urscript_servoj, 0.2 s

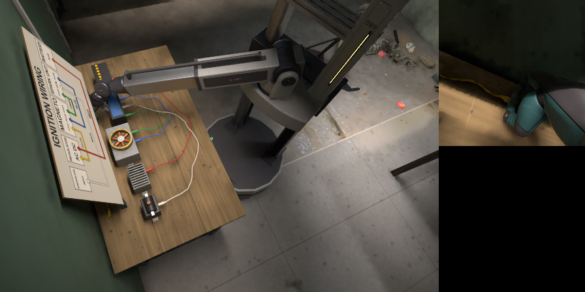R joints 45 75 278 35 -41 -31, 705 -531 820, 21 20 -96, 87 -49 8, 0, tips 18 37 104, 19 56 103, 7 32 74, -8 28 68, -16 30 58. Torso joints 698. Base. Camera 847 199 2019, -39 -18 -91, -66 74 14
servoj([0.7853, 1.3051, 0.278, 0.6181, -0.7220, -0.5409])
rq_move(255)
set_thumb([0.018, 0.037, 0.104])
set_index([0.019, 0.056, 0.103])
set_middle([0.007, 0.032, 0.074])
set_ring([-0.008, 0.028, 0.068])
set_little([-0.016, 0.030, 0.058])
set_torso([0.698])
set_base([0.000, 0.000, 0.0000])

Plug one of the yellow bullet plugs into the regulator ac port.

servoj([0.7605, 1.3151, 0.251, 0.5314, -0.6564, -0.3934])
set_thumb([0.019, 0.048, 0.096])
set_index([0.021, 0.049, 0.099])
set_middle([0.007, 0.031, 0.071])
set_ring([-0.008, 0.028, 0.064])
set_little([-0.016, 0.031, 0.058])
set_base([0.000, 0.000, -0.0001])
